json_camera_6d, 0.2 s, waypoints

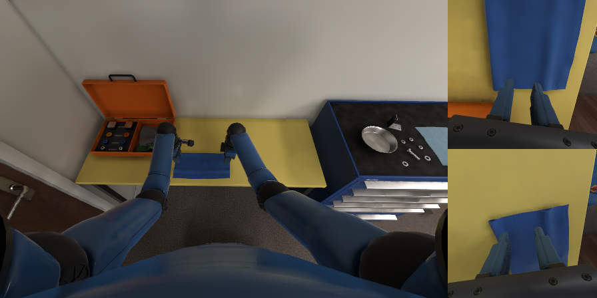R 15 46 955, -17 53 83, -2 84 -54, 39. L -237 44 955, 0 53 85, -18 83 -53, 29. Base. Head 0 57. Camera 887, 0 -54 -84
{"right": {"position": [0.015, 0.046, 0.955], "rotation": [0.986, 0.107, 0.130, -0.021, 0.843, -0.538], "gripper": 0.039}, "left": {"position": [-0.237, 0.044, 0.955], "rotation": [0.984, 0.148, -0.096, -0.176, 0.832, -0.526], "gripper": 0.029}, "base": [0.000, 0.000, 0.000], "head": [0.000, 1.001]}

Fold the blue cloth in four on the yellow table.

{"right": {"position": [0.023, 0.049, 0.938], "rotation": [0.972, 0.144, 0.187, -0.021, 0.842, -0.540], "gripper": 0.061}, "left": {"position": [-0.242, 0.045, 0.938], "rotation": [0.963, 0.225, -0.148, -0.270, 0.809, -0.522], "gripper": 0.040}, "base": [0.000, 0.000, 0.000], "head": [-0.001, 1.001]}
